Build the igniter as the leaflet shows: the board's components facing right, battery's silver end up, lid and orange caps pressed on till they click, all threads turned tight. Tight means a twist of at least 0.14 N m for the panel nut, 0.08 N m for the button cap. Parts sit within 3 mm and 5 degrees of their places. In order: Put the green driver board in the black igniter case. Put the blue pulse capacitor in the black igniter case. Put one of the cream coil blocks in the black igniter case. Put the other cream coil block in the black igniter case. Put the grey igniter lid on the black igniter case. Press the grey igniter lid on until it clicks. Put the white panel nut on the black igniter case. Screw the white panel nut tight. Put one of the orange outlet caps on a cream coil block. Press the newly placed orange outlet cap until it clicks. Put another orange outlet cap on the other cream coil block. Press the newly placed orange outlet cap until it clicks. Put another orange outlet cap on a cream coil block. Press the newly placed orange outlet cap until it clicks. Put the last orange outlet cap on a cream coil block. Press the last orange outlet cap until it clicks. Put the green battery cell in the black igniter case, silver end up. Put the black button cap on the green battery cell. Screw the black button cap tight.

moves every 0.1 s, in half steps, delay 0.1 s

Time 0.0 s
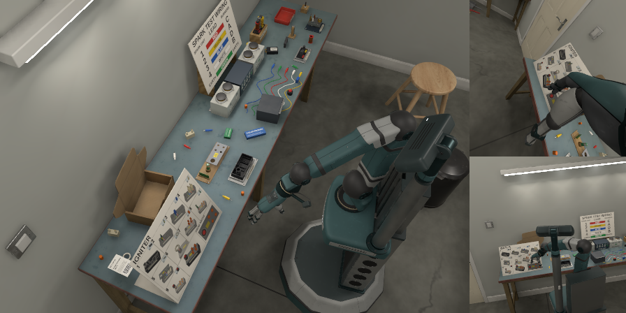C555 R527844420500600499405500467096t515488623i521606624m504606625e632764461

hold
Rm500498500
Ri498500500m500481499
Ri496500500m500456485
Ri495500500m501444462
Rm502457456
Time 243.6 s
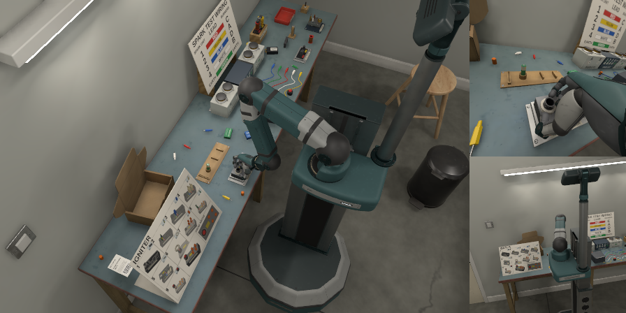C555 R499895500468593484453499588027t516518606i517576608m506544568e512762500

R500500500522456468500t501498501i499499500m500499506
R500500500524452469500t500503499i500496499
R497500499526450473500t499509498i501492498m500500501
R496500500527450476500t500513497i502489496m500500497
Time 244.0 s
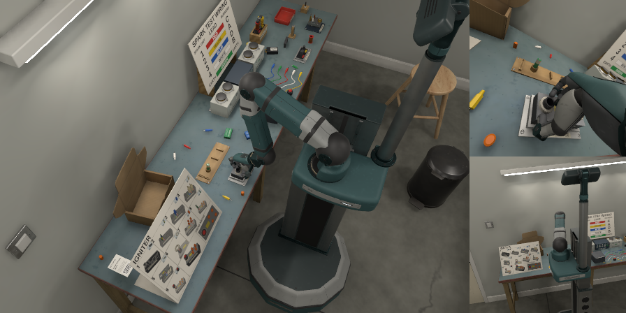C555 R500894500493600494426499567024t516519606i517573607m506543572e512756498

R496500500528448478500t500500501i500501501m500500502
R497500499531448481500t500496501m500500503
R497500499533450485500t501494501i499507503
R499500498534450489500t500497500
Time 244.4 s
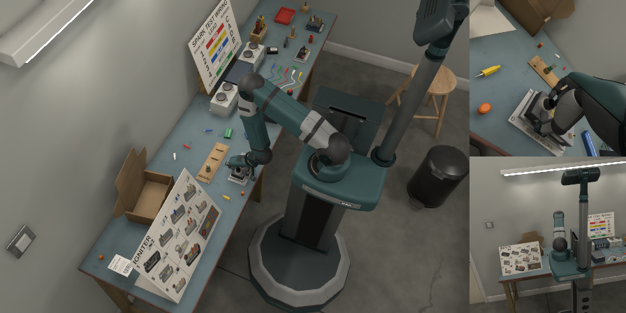C555 R500894501506598517406499535023t517520606i517574608m506543574e511756496

R499500498537452490500i500501500
R499502498536458494500t499500500
R501504497533464497500
R501504497527472498500
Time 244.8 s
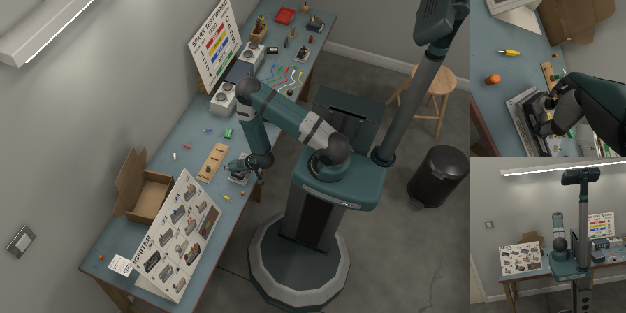C555 R500894502501590543400499504025t516519606i516575607m506544574e508760494

R501504497523478497500t500504500i500495500
R499504498513488499500
R502504499504496500500
Ri501495500
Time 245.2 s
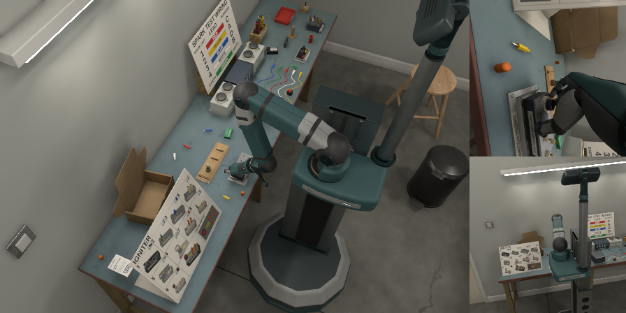C555 R499894502496585553400500493020t516522606i517572607m506544574e507763493

Rt500497500
Ri501495500
Ri500495500
hold
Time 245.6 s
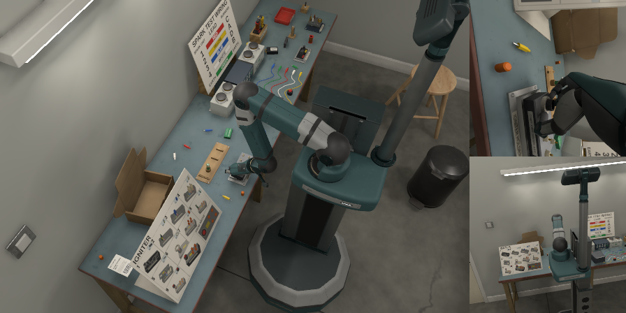C555 R500894502496585553400500493021t516520606i517567607m506544574e507763494

Ri500496501
Ri500496501
hold
Rt500502500i500498500
Rt500508498i501493497m500500498
Rt501513497i502489495m500500497
Rt501513496i502487494m500500497
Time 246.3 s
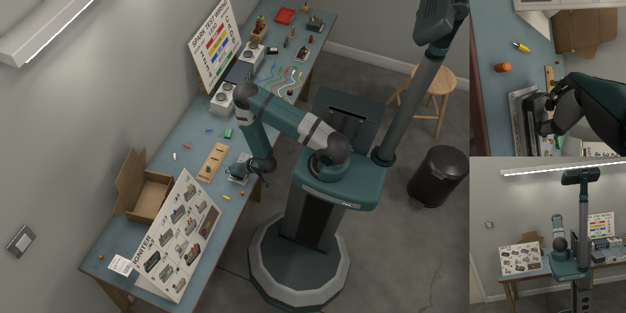C555 R500894502496585553400500493016t516523606i518565607m506544573e507763494

Rt502513496i503486494m500500497
Rm500500497
R500504500m500500497
Rm500500497
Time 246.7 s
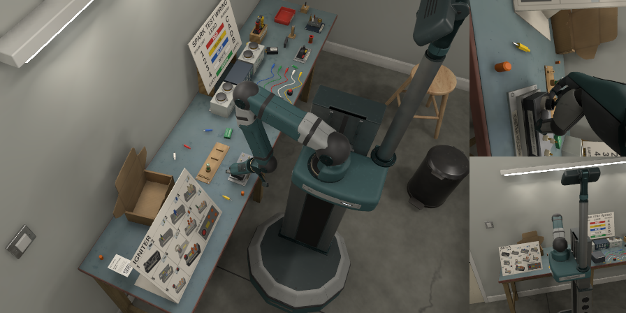C555 R500894502496585553400500493015t517525607i519566607m506544569e507763494

hold
Rt501512495m500500497
R500506500497502499500
R500506500491508499500m500500497
R500506500483516500500
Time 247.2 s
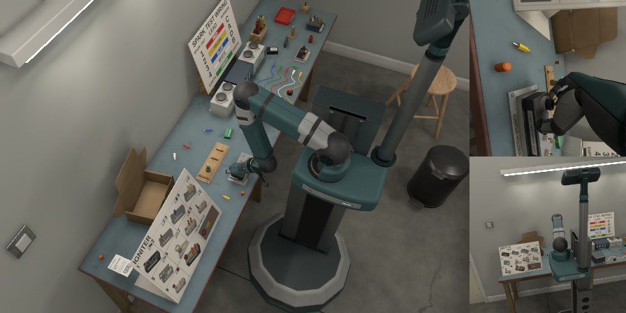C555 R500894502497585552400500494015t516525607i519566607m507544565e507762494

R501506502477524501500
R501504502475528501500m500501499
R501506502473528502500
R501506502474530504500
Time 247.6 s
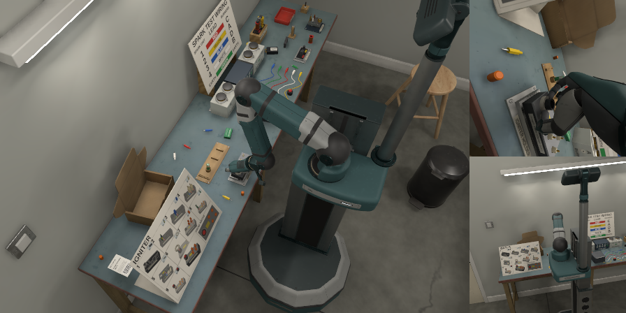C555 R500894502503593537401499510015t515525607i519566607m507544563e509758494

R501504502475530503500
R501506502476530505500
R501506502477532507500
R501504502478532509500
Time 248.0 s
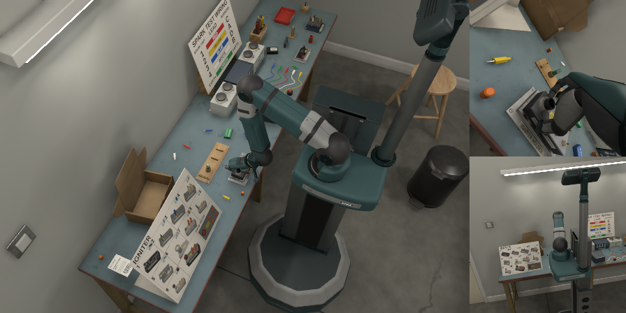C555 R500894501506598520405499531015t515525607i519566608m507545563e511756495

R501504502480532508500t505512494
R501506502480532508500
R500506500480534510500
R500504500481534512500
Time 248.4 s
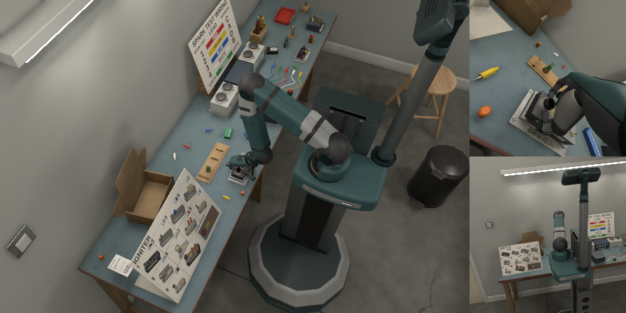C555 R500895501502600504414500552015t515525607i519566608m507545563e512756497

R500504500482532514500
R500506500483532516500
R500506500483532516500
R500504500483532516500
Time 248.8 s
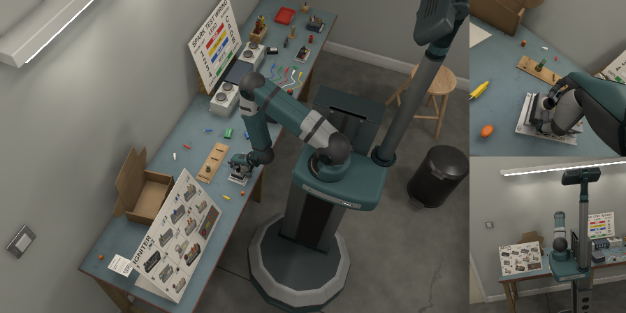C555 R500895500491599492429499570015t515525607i519566608m507545563e512757498

R500506500485532517500
R501506502487532520500
R501506502487530520500
R500506500487530522500
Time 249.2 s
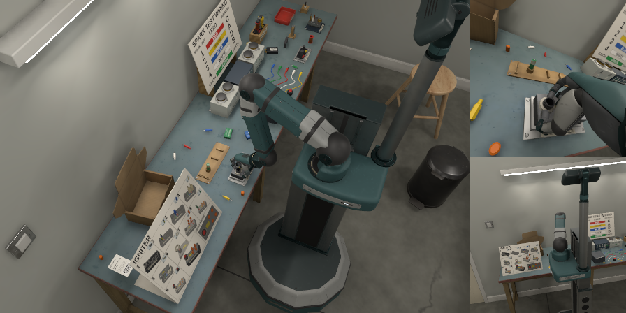C555 R500895500476596485445499584015t515525606i519567608m507545563e512761500

R498506501488528524500
R498506501488528524500
R498506501490524523500t505511496
R499506503491520521500
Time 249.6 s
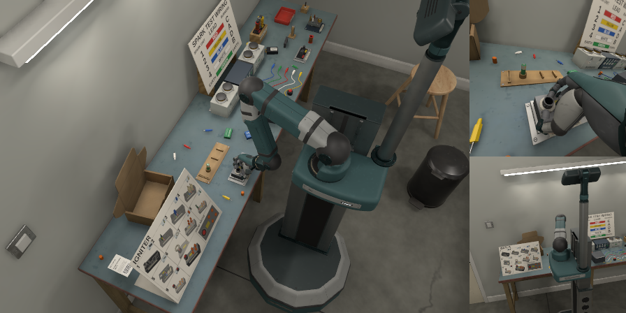C555 R499894499457589483463499593015t515526606i519567609m507545563e511767501

R499506503494512513500
hold
hold
R496506501498502501500t504508498i501487494
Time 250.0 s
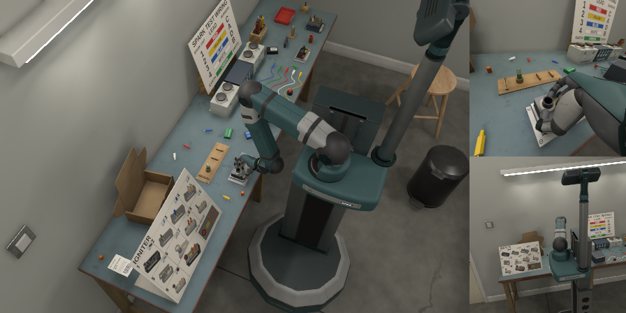C555 R499894499450585484469500595015t516526606i519567609m507545563e511770501

Rt501503499i500495498
Rt500499500i500501500
R499504503500500500500t499496500i500503500
R499502503503494492500t499494501i500505500
R499502503506486483500t499493502i498508500m500499505
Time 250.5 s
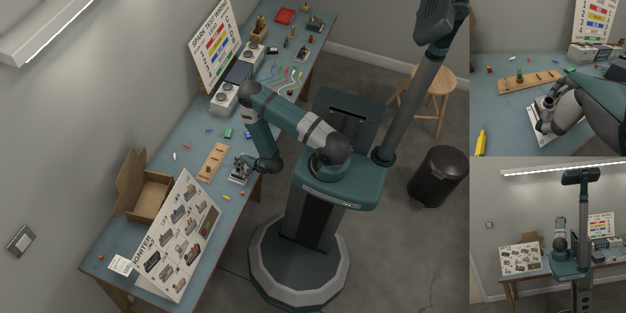C555 R499895499452586484467499594018t516524605i519570608m507545563e511769501

R498500501509476475500t499491501m500498507
R500498500513468469500t498492501i498506499m500498508
R500498500517460467500t499493501i498503500m500500506
R498500501522456468500t499499500i498500499m500501505
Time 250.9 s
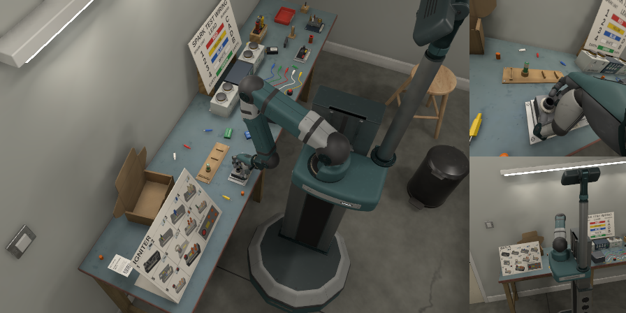C555 R500894500475596485447500585028t516516607i517577608m507542571e512760500

R496500501524452469500t500503499i500496499m500501503
R496502501526450473500t500509498i501492498m500501500
R497502499527450476500t501513497i502488497m500500497
R497500499528450478500t501511498m500500497
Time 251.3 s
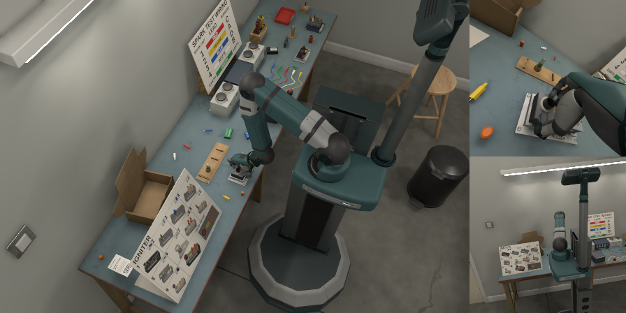C555 R500895500498600499420499560018t516523605i517570606m507544571e512756497

R497500499531448481500t500496501i499505502m500500503
R497500499533448485500t501493502i499508503
R497500499534450489500t500492501i498509502
R499500498537452490500t500497501i500503501
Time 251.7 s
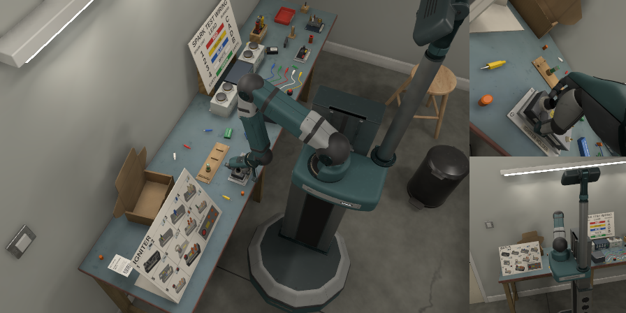C555 R500894501506597524403499526025t517519607i516574608m507544573e510756495

R499502498536458494500t499500500i500501500
R499504498533464497500
R501504497527472498500i500499500
R501504497521478498500t500505500i500495500
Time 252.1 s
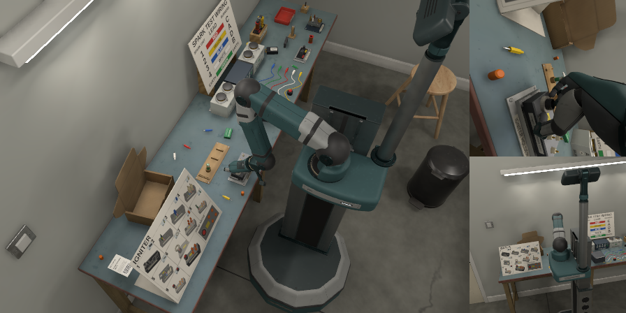C555 R500894502499588548400500499025t516519606i516575607m507544574e508761494

R502504499513488499500
Ri501495500
R502504499i501495500
Rt500496500
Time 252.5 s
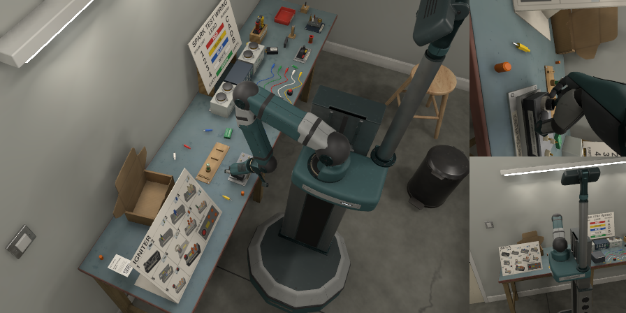C555 R500894502496585553400500493019t516523607i517571607m507544574e507763493

Ri500495500
Ri500495500
hold
Ri500496501
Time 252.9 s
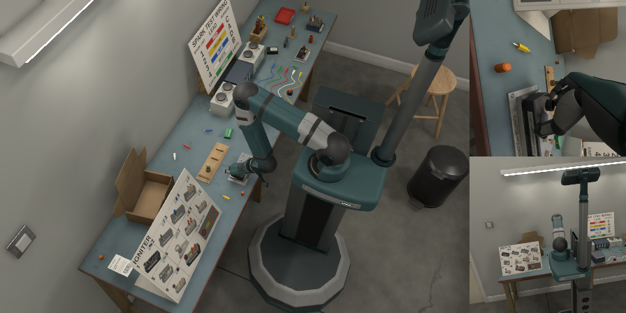C555 R499894502496585553400500493021t516519606i517567607m507544574e507763493

Ri500496501
Ri500495500
Ri501495500
Rt500503500i500497499
Rt500509498i501493497m500500498
Rt501514496i502488494m500500497
Rt501513496i502487494m500500497
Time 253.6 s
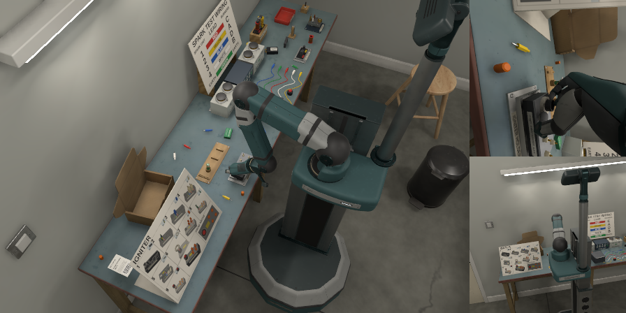C555 R499894502496585553400500493016t516523606i518564607m507544573e507763493

Rt502513496i503485494m500500497
Rm500500497
Rm500500497
Rt501512495m500500497
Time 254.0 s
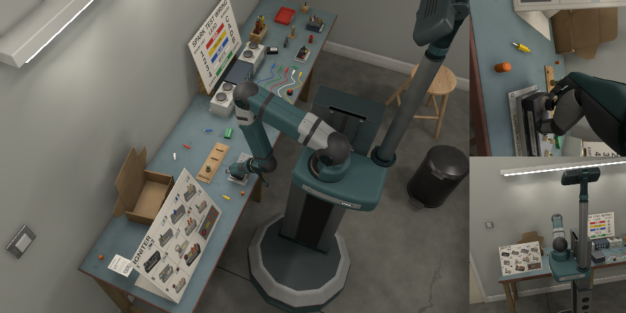C555 R500894502496585553400500493015t517524607i518565608m507544569e507763493

hold
R502506499497502499500m500500497
R500506500491508499500
R501506502483516500500m500500497
R501506502477522501500
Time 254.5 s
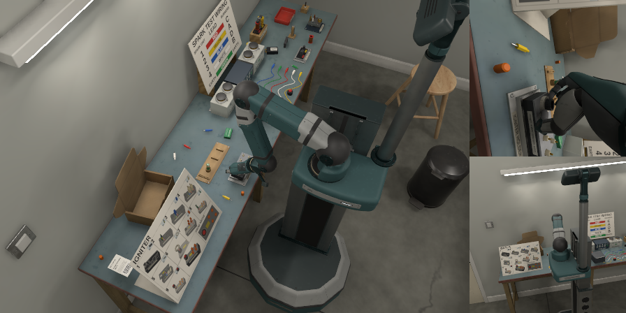C555 R500894502498587549400500497015t516525607i519565608m507544565e508761494

R501506502475526501500
R501506502473528502500m500501499
R501506502474530504500
R503506501475532503500
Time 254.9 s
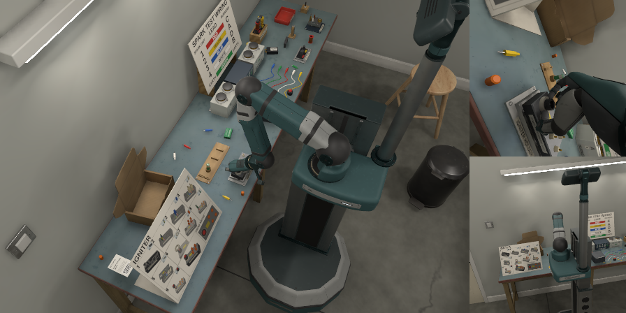C555 R500894501504594533401499515015t515525608i519565608m507544563e509757494

R503506501476532505500
R503506501477532507500
R503506501477532507500
R503506501480532508500t505512494
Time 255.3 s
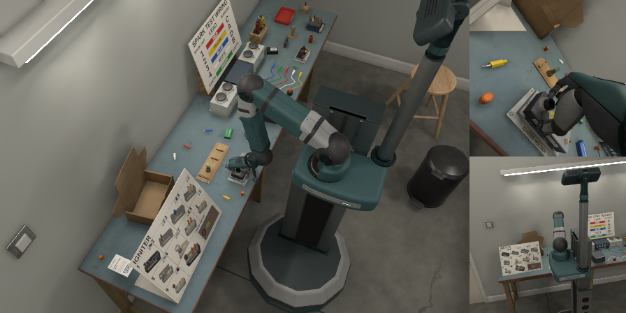C555 R500894501505599515407499537015t514525607i519565608m507545563e511755496

R503506501480532510500
R503506501480532510500
R501506502480532510500
R500506500481532512500
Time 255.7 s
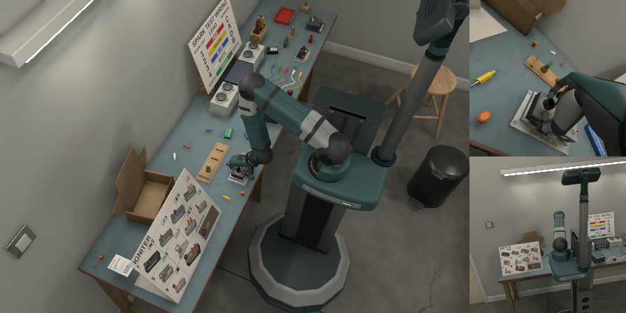C555 R500895501500600501418499557015t515525607i519566609m507545563e512756497

R502506499483534516500
R502506499483534516500
R502506499483532516500
R502506499485532517500
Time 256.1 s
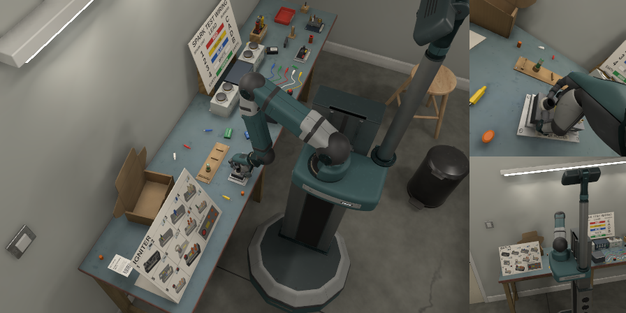C555 R500895500488599490433499574015t514525607i519566609m507545563e512758498

R503506501486532519500
R501506502487532520500
R501508502485530523500t508511496i502483491
R501508502488530524500
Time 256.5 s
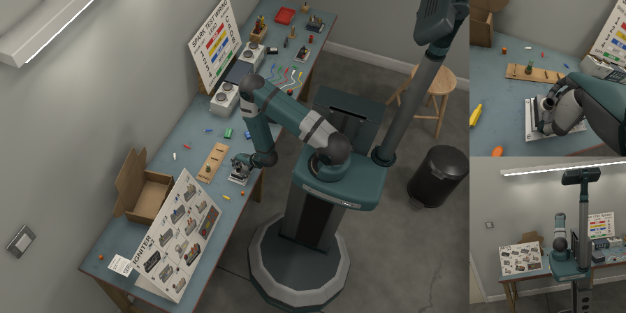C555 R500894500471594484450499586015t512526606i519567610m507545563e512762500

R501508502488528524500t505511496
R499508503490526523500
R500508504491522521500
R500508504494514513500
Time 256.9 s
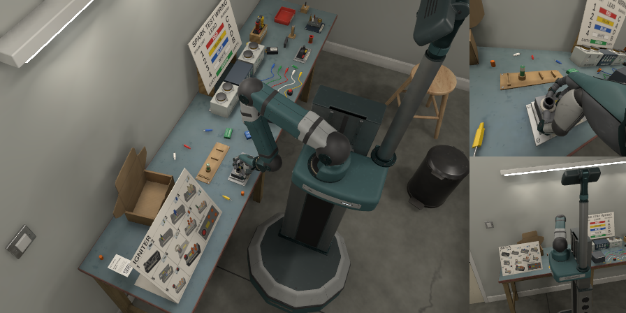C555 R499894499454587483465500594014t512526605i521567610m507545563e511768501

hold
hold
Rt505507499i499485492
Rt501502500i499495498
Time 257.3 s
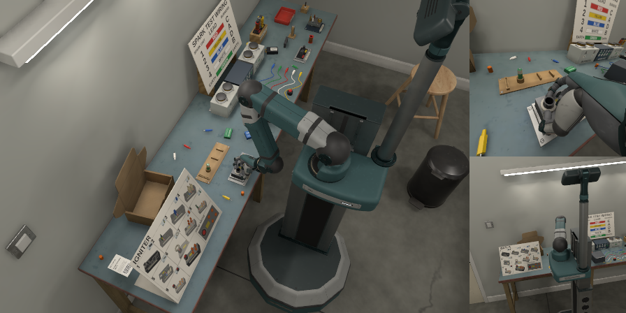C555 R499894499451585483468501595014t511527605i521567610m507545563e511769501

Rt500499500i500501500
Rt500496500i501503500
Rt499494502i501504500
Rt500492502i499509498m500499505
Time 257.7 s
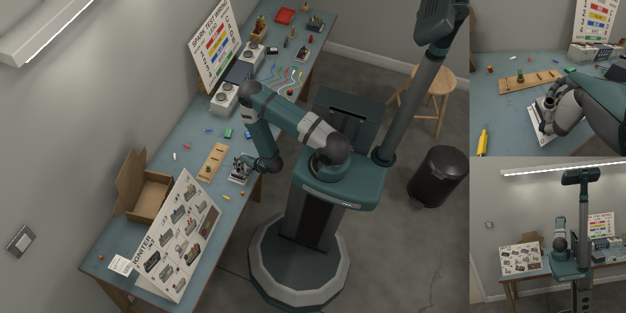C555 R499894499450585483469500595016t511526603i521569610m507545563e511769501

Rt503489503i496509498m500499506
Rt505488503i497504498m500500507
Rt505488502i497499499m500500506
Rt502496501i498497499m500500506
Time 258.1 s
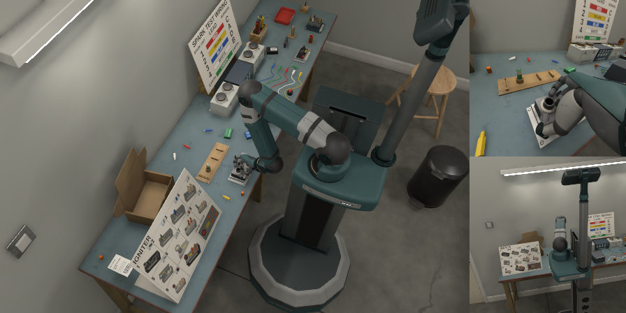C555 R499894499450585483469500595028t515517607i518577608m507544569e511769501

R503504501500500500500t501504499i499497499m500499503
R502502499503492492500t500512497i500493498m500500499
R500500500508484482500t500515496i501489497m500500497
R498498501512472471500t500512497m500500497
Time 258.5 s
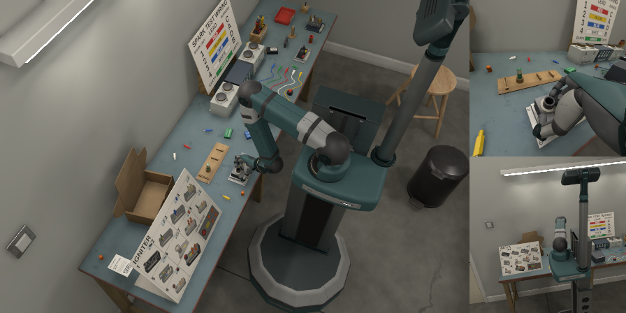C555 R499895499454587484465499594024t517519606i517572606m507544572e511767501

R497496503515464466500t499500500i499505502m500500502
R497496503520456464500i499506503m499500504
R496496501525450464500t494499499i499507503m499500505
R496498500528444467500
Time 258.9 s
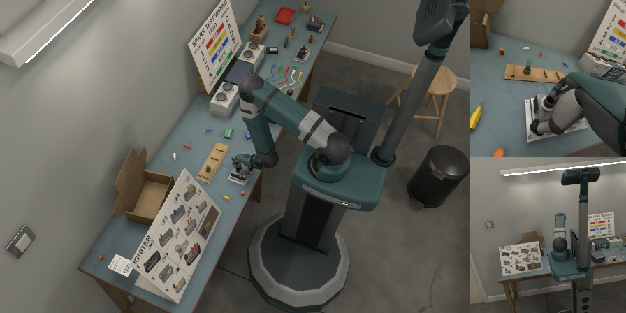C555 R500895500481597487440499580025t525519607i516574608m506543571e512758499

R496500500529442469500i500501500m500501505
R497502499530442473500t487503497i500499499m500501505
R497502499532444479500t486502497i500498499m500501505
R499504498532448483500t479502497m500501504
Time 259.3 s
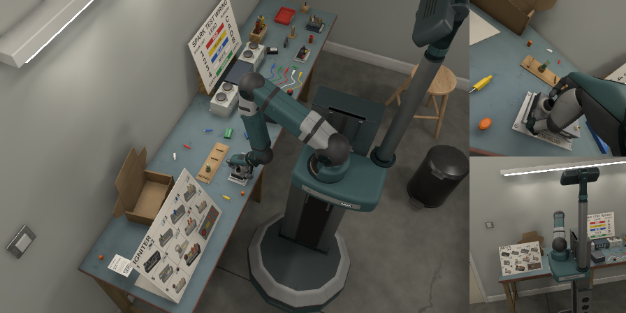C555 R500894500503600506413499550025t532519607i516576608m506543574e512755496

R498506501531452486500t476500497
R496510501526460490500t472498498m501501503
R494512500521468494500t473500500i501495500m501500500
R503500507498502501500t477497503i500499500m500500498 B500500500
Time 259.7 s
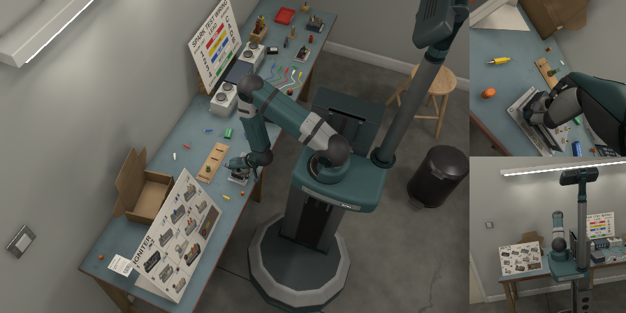C555 R501893501507596527403501524018t540526602i516574608m506544577e511756496

R501500508494506502500t474490504
Rt470487505i499501500
Rt467486504
Rt464484503
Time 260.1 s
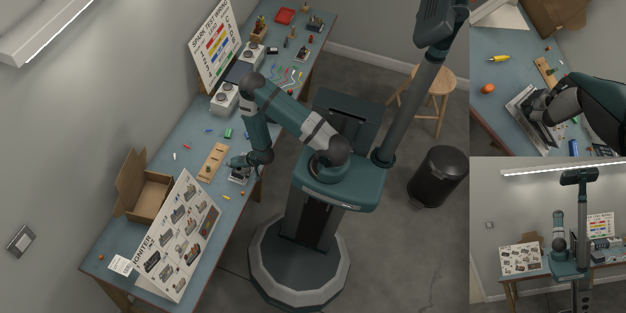C555 R502891502508596525404501527016t541528602i516574608m506544575e512753496

Rt462483502
Rt461487502i500498500
R497514497t471496503i501495500
R499510496504490500500t473497503
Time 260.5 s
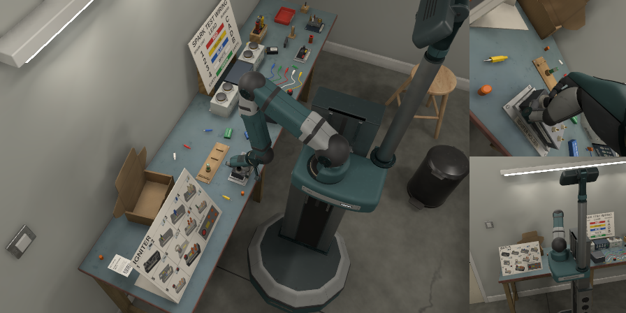C555 R502891502508597524404501528018t543526604i516573608m506544574e512753496

R496504495t474497503i500495500
R494502496t475497504i500499500
R492500497t476499503i500499499
R492498497t477500504
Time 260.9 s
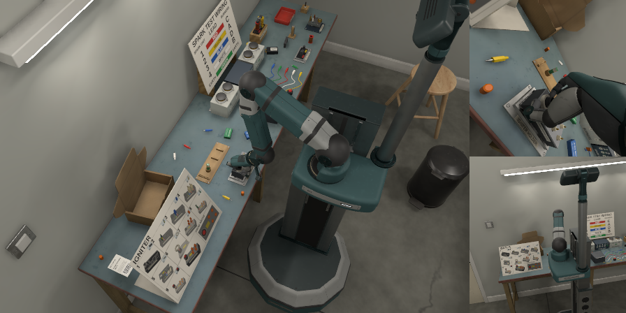C555 R503890502508596525403501526014t540529603i516573609m506544574e513751496

R492498497t478500504
R495500498502494499500t480500503i500499499
R494502500t482500503
hold
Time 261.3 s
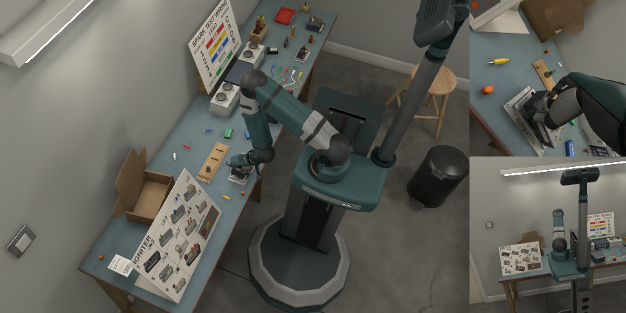C555 R503888501508596526403502524013t534531604i516574608m506544574e513749494

hold
Ri500499500
Rt485498501i501496499m500500499
Rt486503499i502491497m500500497
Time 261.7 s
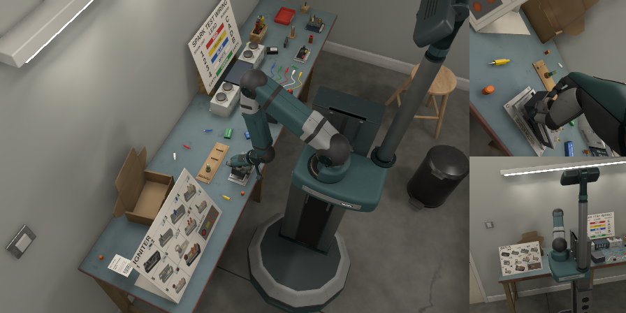C555 R503888501508596526403501524012t533532604i516574607m506544574e513749494

Rt487509497i502486495
R494508502499502503500m500500497
R496510500495506504500t488510498i502487496m500500497
R497512497493508505500t489508498i502489497m500500497
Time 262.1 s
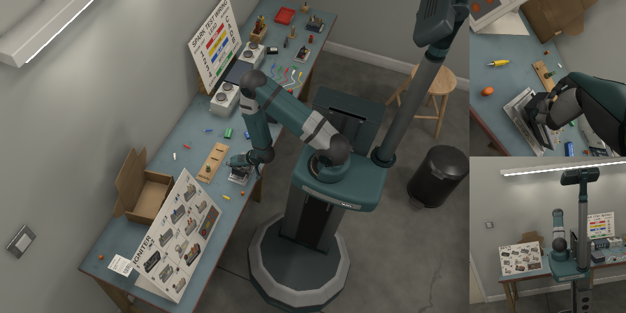C555 R502888500507597525403500525004t529537602i517569605m506544571e512749494

R500510496493510503500t491506499i502490497m500500497
R500508496491510504500t494505499i501491498m500500497
R502508495491510504500
R502508495491510504500t495505498i501489497m500500497
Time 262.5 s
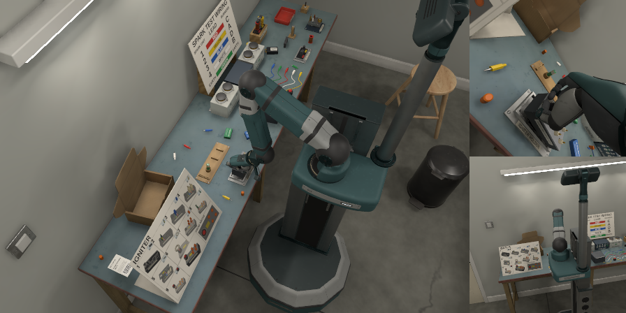C555 R501889500505598520405499532000t523541602i518566605m506544567e512750494

R504508494491510504500
R504508494491510504500t497506498i502489496m500500497
R504510494491512504500
R504508494491512504500t497504500i501491497m500501498
